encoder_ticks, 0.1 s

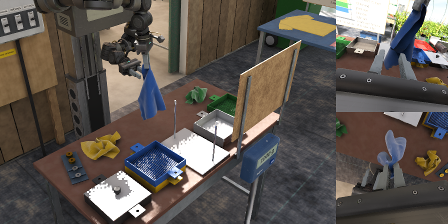R joints 104 3 -106 112 -70 3 167, 432 -14 341, 7 4 -100, 53 -85 0, 10. L joints -15 6 -73 114 70 1 -18, 340 35 238, 99 -5 -11, -5 -100 0, 33. Torso joints 927. Base. Camera 1512 -998 1049, -58 60 -55, 72 70 1
3234,2078,845,3326,1255,2081,3951,10,1881,2115,1212,3348,2842,2054,1847,33,927,0,0,2048

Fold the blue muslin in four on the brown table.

3240,2075,838,3327,1261,2084,3995,5,1868,2086,1241,3323,2834,2077,1848,33,927,0,0,2048
